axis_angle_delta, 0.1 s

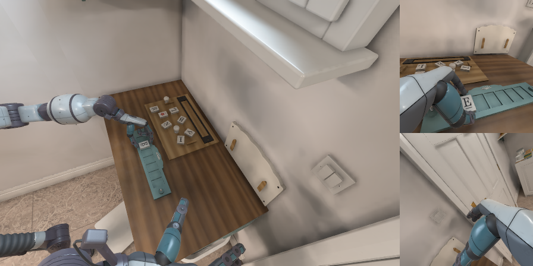R 679 -274 423, 80 46 -40, 46 -88 -10, 119, tips 21 -14 152, 30 130 154, 6 130 155. L 630 284 32, 2 -57 -82, -100 -2 -1, 32, tips 23 -22 153, 21 -94 155, 9 -55 80. Base. Camera 590 -336 855, 32 54 -78, 91 -41 9

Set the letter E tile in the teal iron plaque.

right position: 0.0 0.0 0.0; thumb: 0.0 0.0 0.0
left position: 0.0 0.0 -0.1; gripper: 4.1; thumb: -0.1 0.5 0.0; index: -0.1 -0.5 0.0; middle: 0.0 0.0 0.7
base: 0.0 0.0 0.0
